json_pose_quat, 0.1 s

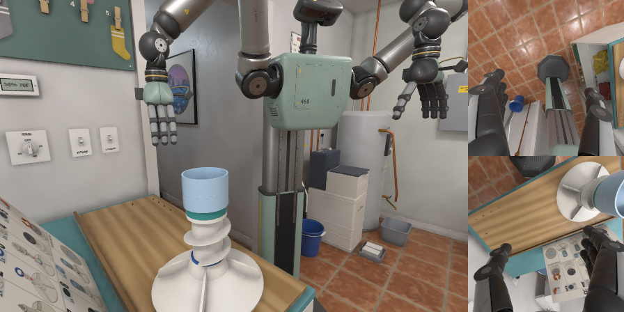R 197 -562 356, 0 0 -100, 99 15 0, 117, tips 0 -68 145, 23 67 146, 0 67 147, -23 67 147. L 382 152 412, 0 0 -100, 0 -100 0, 126, tips 0 76 145, 23 -74 147, 0 -74 147, -23 -74 147. Base. Camera 856 -541 425, -94 28 -20, 28 96 -1
{"right": {"position": [0.197, -0.562, 0.356], "rotation": [0.002, -0.653, -0.757, 0.002], "gripper": 0.117, "thumb": [0.000, -0.068, 0.145], "index": [0.023, 0.067, 0.146], "middle": [0.000, 0.067, 0.147], "ring": [-0.023, 0.067, 0.147]}, "left": {"position": [0.382, 0.152, 0.412], "rotation": [0.000, -1.000, -0.001, 0.001], "gripper": 0.126, "thumb": [0.000, 0.076, 0.145], "index": [0.023, -0.074, 0.147], "middle": [0.000, -0.074, 0.147], "ring": [-0.023, -0.074, 0.147]}, "base": [0.000, 0.000, 0.000]}

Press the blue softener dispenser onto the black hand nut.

{"done": true}
